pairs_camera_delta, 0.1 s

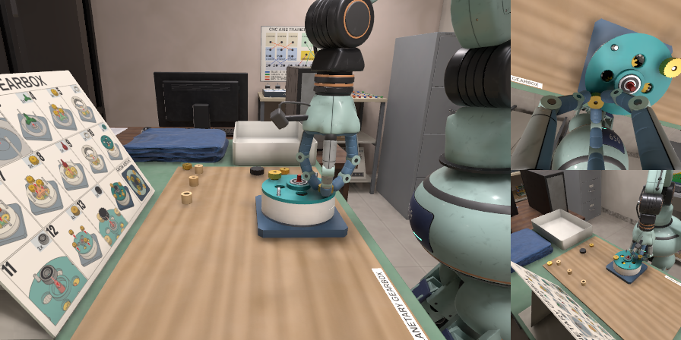R 118 24 561, -1 95 31, 19 -30 94, 18, tips 0 -17 145, 15 8 145, -15 9 145. Base. Camera 288, 1 -95 -31

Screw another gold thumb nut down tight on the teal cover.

position x=+0 y=-1 z=+0 rotation rx=+0.0 ry=+27.3 rz=+8.5 grip=-14 thumb thumb_x=+0 thumb_y=+2 thumb_z=-1 index index_x=-2 index_y=-1 index_z=-1 middle middle_x=+2 middle_y=-2 middle_z=-1 | base forward=+0 left=+0 turn_left=+0.0
